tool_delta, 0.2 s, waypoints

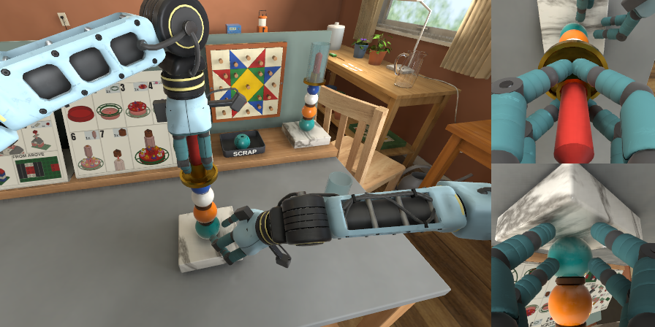R -43 441 302, -61 71 35, -50 0 -86, 29, tips 19 -22 131, 19 23 131, -19 22 131, -19 -21 131. L -89 260 334, 0 100 0, 19 0 -98, 0, tips 20 6 129, 19 -8 130, -19 -8 130, -19 9 130. Base. Head -11 38. Camera 504, 0 61 79, 100 0 0

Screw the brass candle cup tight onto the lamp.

R503499504500500500501t501499500i500499500m500500501r500499500 L500500500500500565500t499497498i500510495m500510495r500490495 B500500500
